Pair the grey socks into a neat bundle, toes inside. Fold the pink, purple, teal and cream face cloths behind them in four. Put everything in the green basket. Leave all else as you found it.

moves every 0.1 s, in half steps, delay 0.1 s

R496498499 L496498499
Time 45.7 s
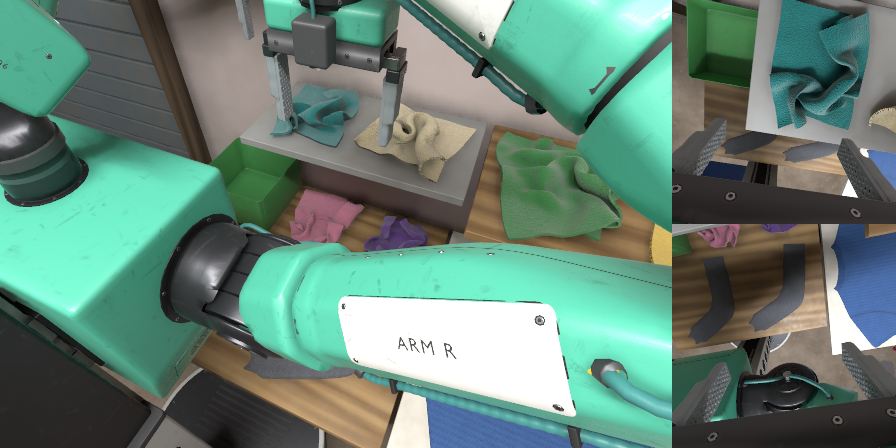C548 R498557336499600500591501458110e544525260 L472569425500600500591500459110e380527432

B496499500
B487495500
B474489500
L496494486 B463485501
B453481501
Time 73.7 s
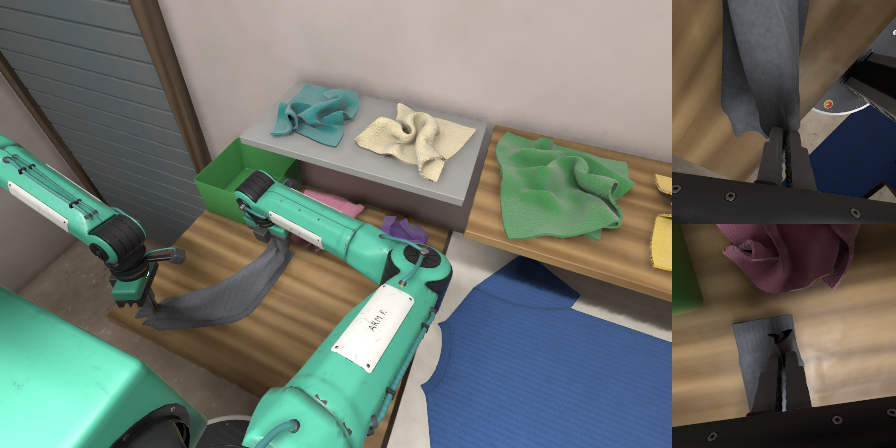C548 R459682393506599512589500455005e529620327 L393683349494599487508487401004e320590390

R485538520 L484540523509500496500
R490538516 L488538517509500496500
R492534512 L492534512509500496500
R496530506 L497530508509500496500e491526491
R497526503 L497526503507500497500e485532487
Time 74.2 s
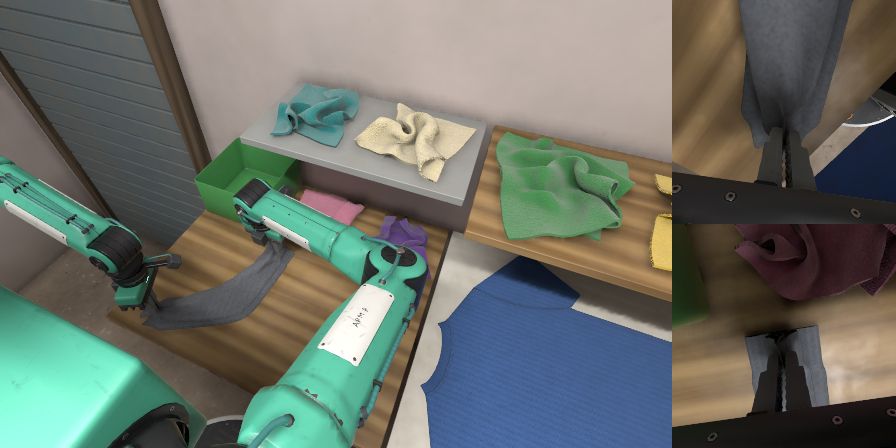C548 R456692399506599512589500455005e522625329 L389694354498600495507495400004e312597386

R496522502 L498522501505500498500e490524492
R497518499 L497518499505500498500e498514496
R502512499 L500510500e501510497
R504506498 L502504499503498501500
L501502497
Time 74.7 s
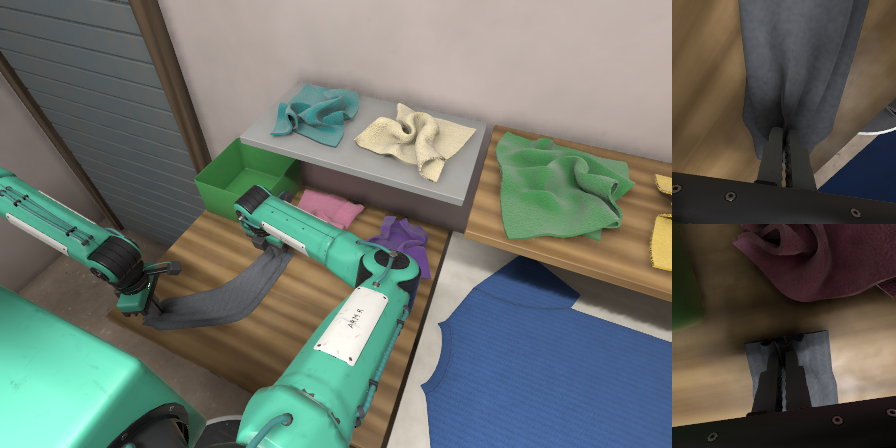C548 R455697399506599512589500455005e519627329 L389699355500600499507499400004e310603384

R501502497 L501500497502500499500
hold
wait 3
L503498497
L505498498
hold
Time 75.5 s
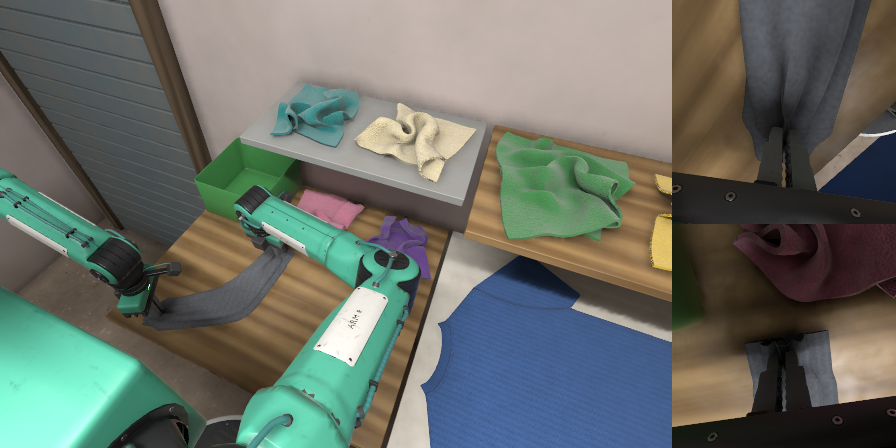C548 R455697399506599512589500455005e519627329 L389699355500600500508500400004e310603384

hold
hold
R501498497
hold
hold
hold
R501498497
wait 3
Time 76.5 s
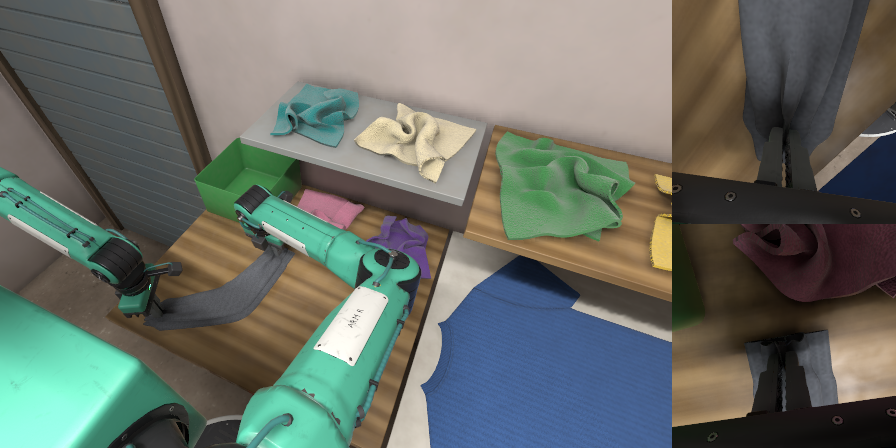C548 R455697399506599512589500455005e519627329 L389699355500600500508500400004e311604384

R501498497500500500515 L501500497500500500518
hold
hold
hold
R499500498500500500521 L499498498500500500524
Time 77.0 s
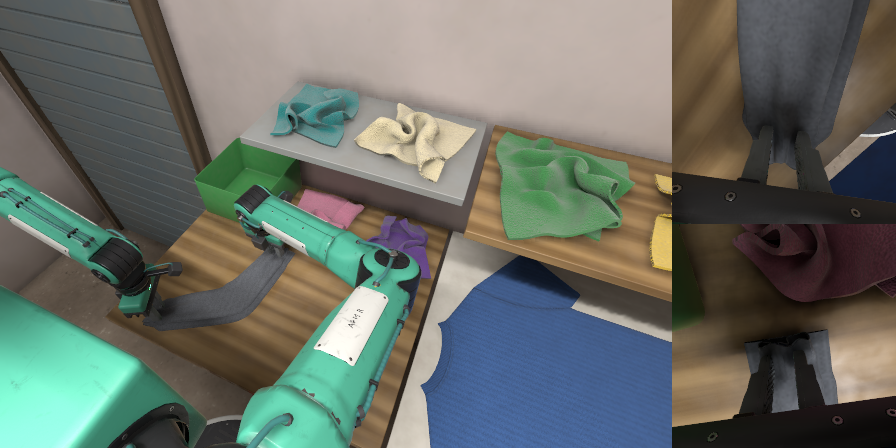C548 R455697399506599512589500455020e519627329 L389699355500600500508500400022e311604384

hold
R501498497 L501498497
hold
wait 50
R503498497
hold
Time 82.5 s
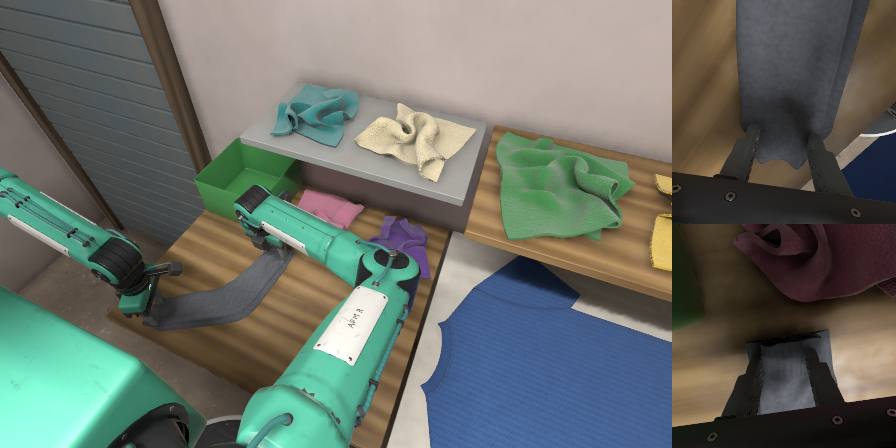C548 R455697399506599512589500455041e519627329 L389699355500600500508500400046e311604384

R504500498
hold
hold
R501496497
R500494496
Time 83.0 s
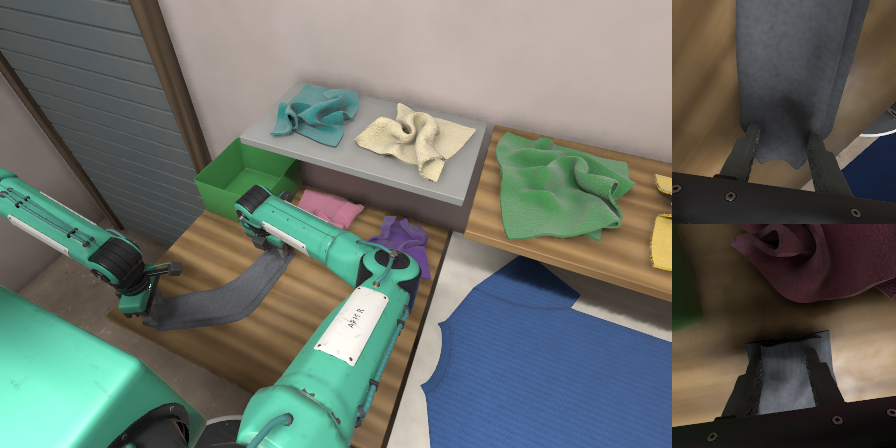C548 R455697399506599512589500455041e519627329 L389699355500600500508500400046e311604384

R502488495
R501472493502498499500
R499456494
R499452492
R500454489501500502500
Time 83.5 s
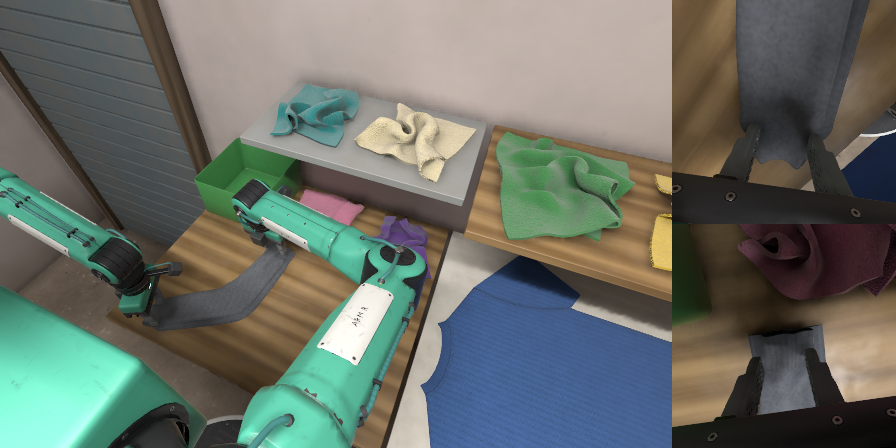C548 R455690398507599513590500456041e521625329 L389699355500600500508500400046e311604384

R504458485
R512462479
R521466473
R531468471
R540468467
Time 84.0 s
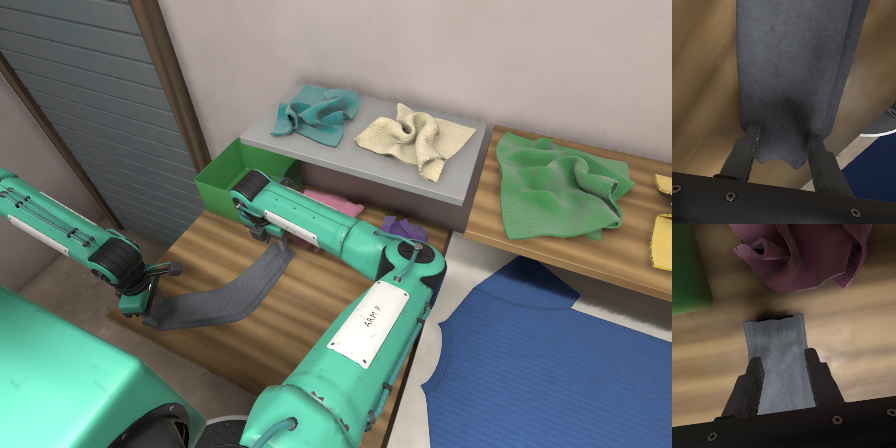C548 R458680393506599513590501456041e527620328 L389699355500600500508500400046e311604384

R546470461
R553474456
R561478455e554494456
R569480449
R576484444
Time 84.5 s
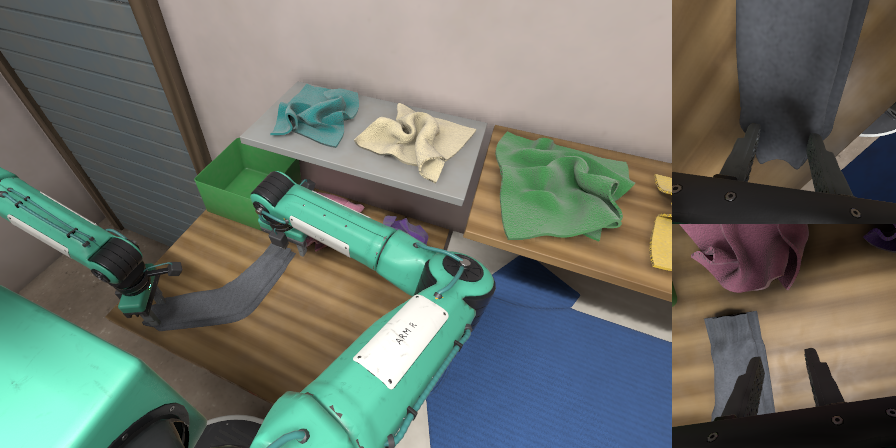C548 R473673383506599514590501456041e541616318 L389699355500600500508500400046e311604384

R582486443
R582488443
R574492449
R562496457
R543498469
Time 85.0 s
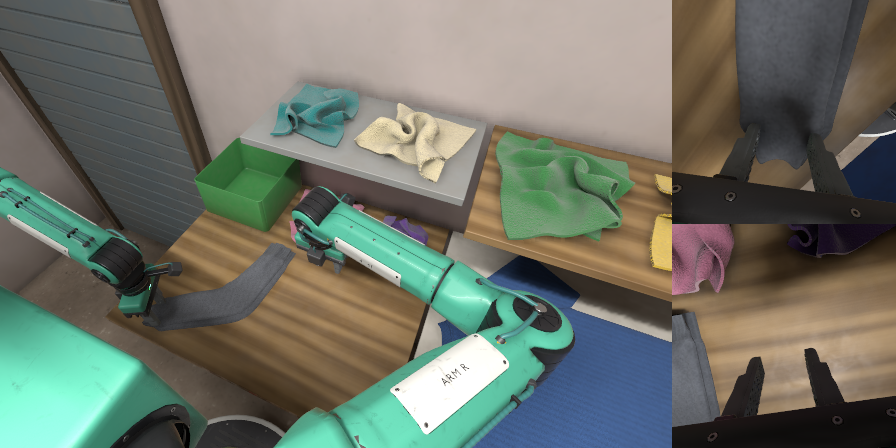C548 R494671368506599514590501456041e559612299 L389699355500600500508500400046e311603384

R526498479
R513498490
hold
hold
hold
hold
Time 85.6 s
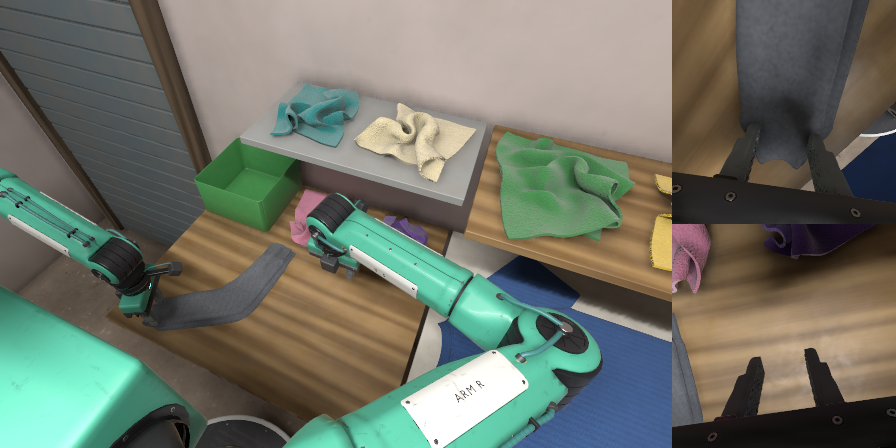C548 R499670365506599513590501456041e563611292 L389699355500600500508500400046e311604384

hold
L499500498
L499502498
L499504498
L501504497
L499504498
R499500498
hold
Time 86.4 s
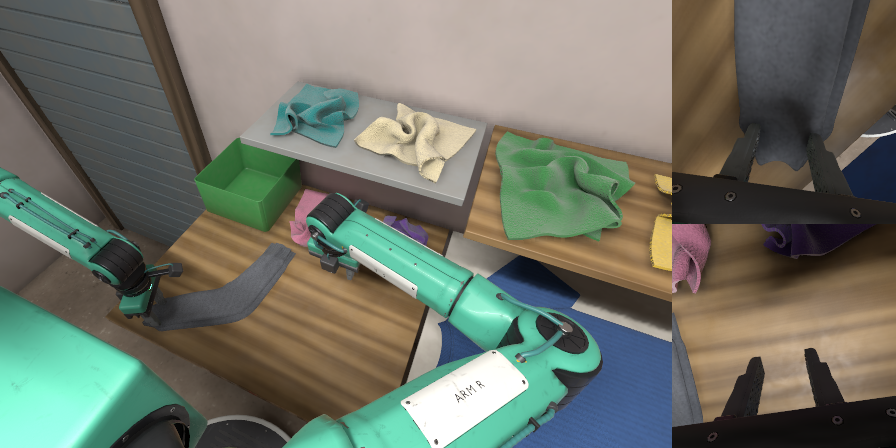C548 R499670365506599513590501456041e563611292 L389700355500600500508500400046e311604384

hold
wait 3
L499504498500500500492
hold
hold
L499502498
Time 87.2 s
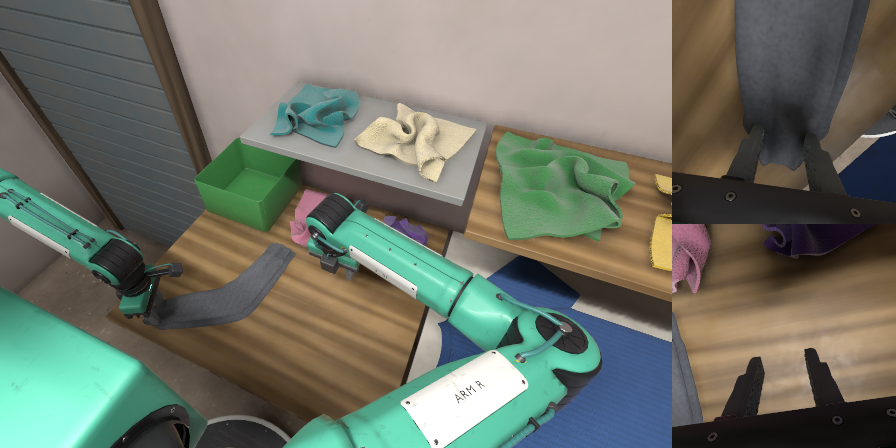C548 R499671365506599513590501456041e563611292 L389700355501600500508500400039e311604384

L499502498500500500494
L499504498
hold
hold
L499502498500500500493
hold
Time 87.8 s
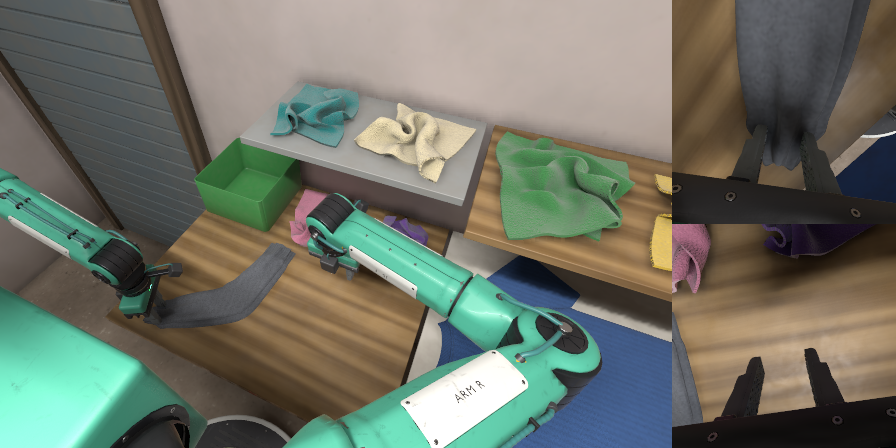C548 R499671365506599513590501456041e563611292 L389700355501600500508500400033e311604384

L499504498
hold
L499504498499500503493
hold
L499502498500500500500
hold
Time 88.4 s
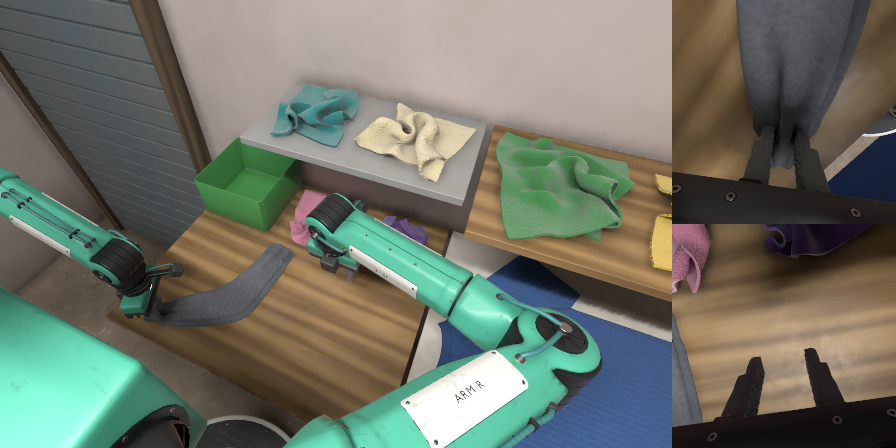C548 R499671365506599513590501456041e563611292 L389700355500600500508500400020e311604384

L499504498500500500493
hold
hold
hold
L499504498500500500493
L499502498500500500493
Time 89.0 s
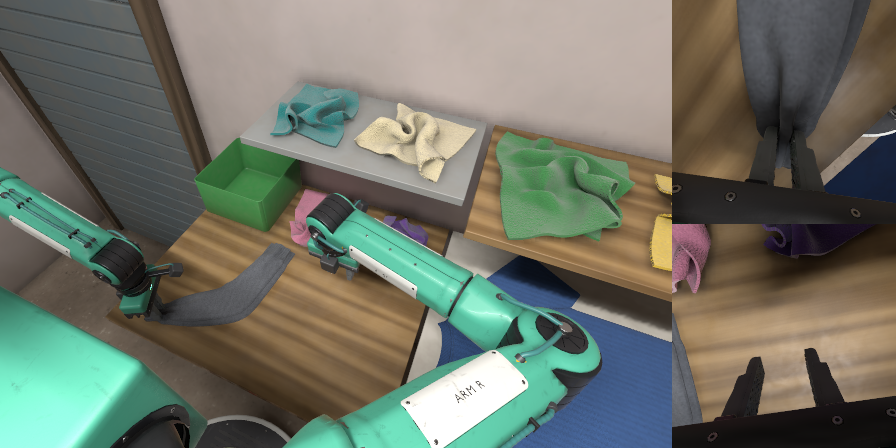C548 R499671365506599513590501456041e563611292 L389700355500600500508500400014e311604384

hold
L499504498
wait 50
R501498497 L499498498499500503500
R503498497 L501492497499500507500
R508498494 L505482498499500513500
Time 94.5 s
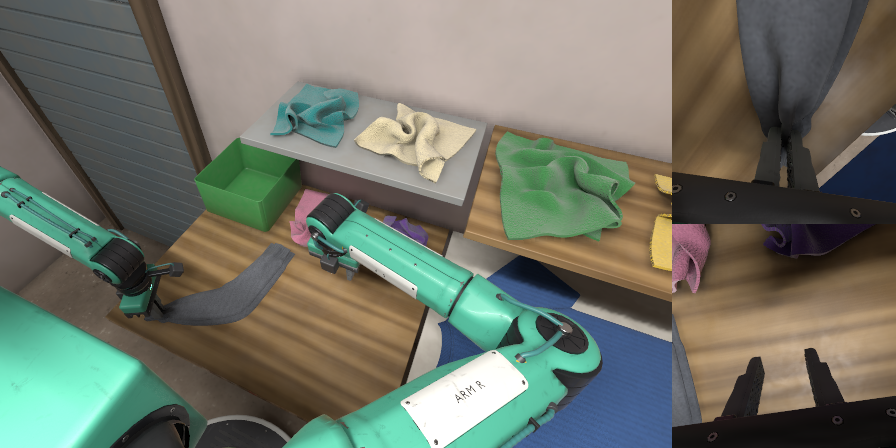C548 R499671365506599513590501456041e563611292 L389699355499600499508499400007e311604384

R512498492 L511474500499500518500
R514498492 L517468499498500521500
R514498492 L522466501498500525500
R514500492 L527470501496500526500
R514500492 L531472501496500526500
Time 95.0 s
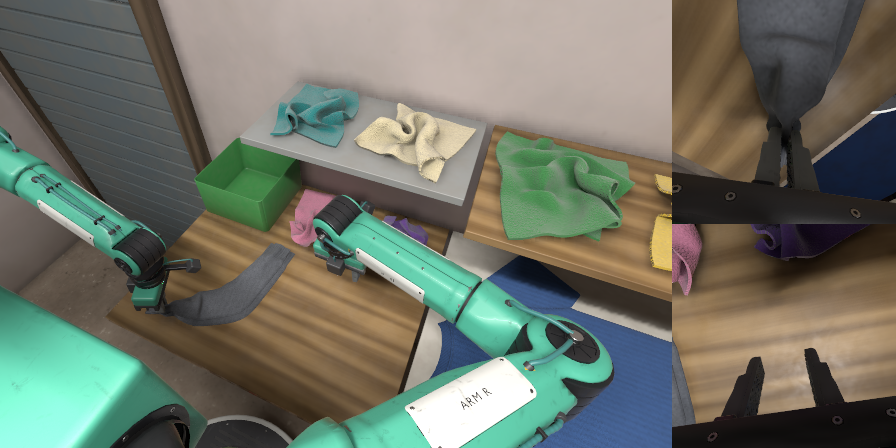C548 R502670363506599513590501456041e564611289 L394692355480598498508499400007e325602391

R514498492 L533476500498500525500
R512498492 L533478500497500523500
R512498492 L536484501497500523500
R513498490 L537488503497500523500
R514500492 L538492502499500522500
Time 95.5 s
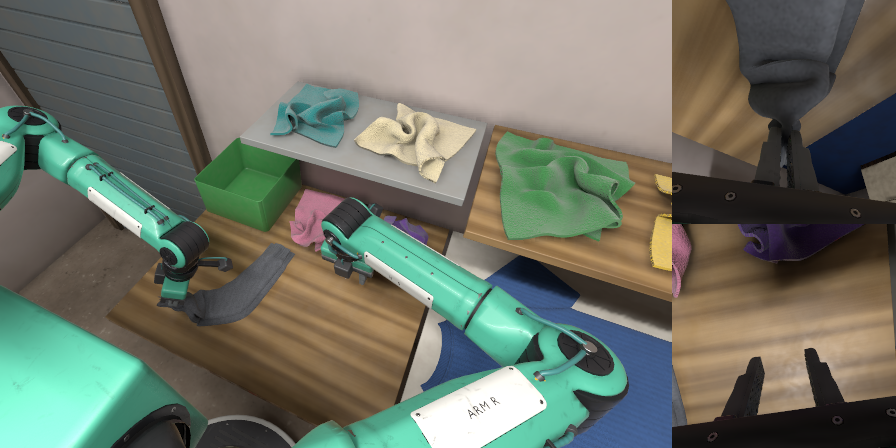C548 R506670362506599513590501456041e566610286 L403686356458591495508498400007e348601398

R512500492 L538494502499500522500e583502504
R514498492 L538500501497500523500
R514498492 L537506503498500525500
R508498494 L534510502498500525500
R502498495 L532514503498500525500
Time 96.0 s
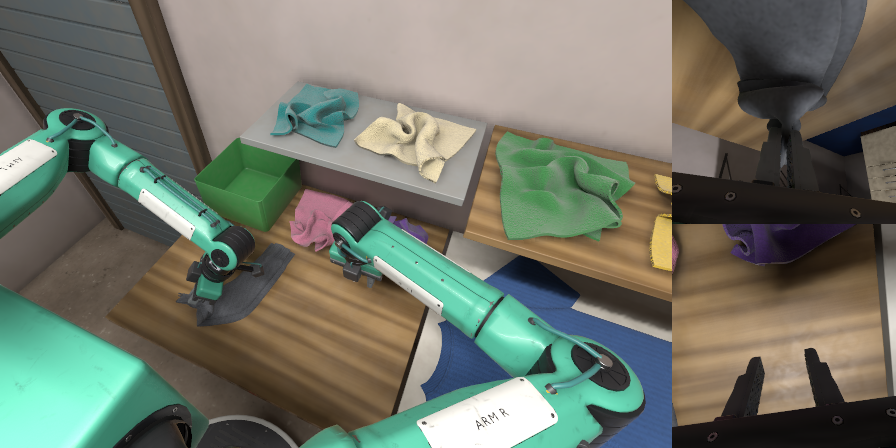C548 R510671360506599513590501456041e568609282 L414687357438578493509498400007e370603398

L529520502498500525500
R497498499 L524524500496500526500e577514481
L518524501497500523500e574502480
L513522501499500518500e557510481
L506516499499500513500
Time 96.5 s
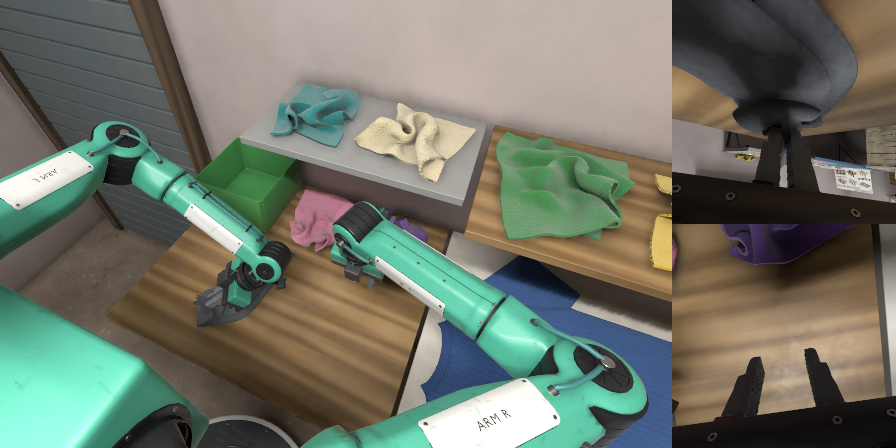C548 R511671360506599513590501456041e568609281 L422692358422562491509498400007e391608393

L500510500499500507500
L497504499499500503500
hold
hold
hold
hold
